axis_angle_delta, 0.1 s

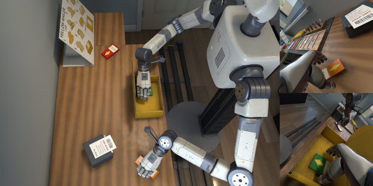R 419 -48 42, 1 0 -100, 0 100 0, 91, tips 15 -6 124, 21 100 126, 4 100 126, -13 99 121, -28 99 105. L 455 376 40, 0 0 -100, -73 -68 0, 78, tips 15 -1 125, 21 -94 126, 3 -93 125, -12 -94 121, -28 -95 107. Camera 568 620 1256, -8 -47 -88, -100 8 5

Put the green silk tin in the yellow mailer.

right position: -0.3 0.5 5.7; rotation: -0.59 0.80 0.13 0.1; gripper: 9.1; thumb: 0.0 0.0 0.0; index: 0.0 0.0 0.0; middle: 0.0 0.1 0.0; ring: 0.0 0.0 0.0; little: 0.0 0.1 0.0
left position: 0.0 0.0 0.0; gripper: 7.8; thumb: 0.0 0.1 0.0; index: 0.0 0.0 0.0; middle: 0.0 0.0 0.0; ring: 0.0 0.0 0.1; little: 0.0 0.0 0.1
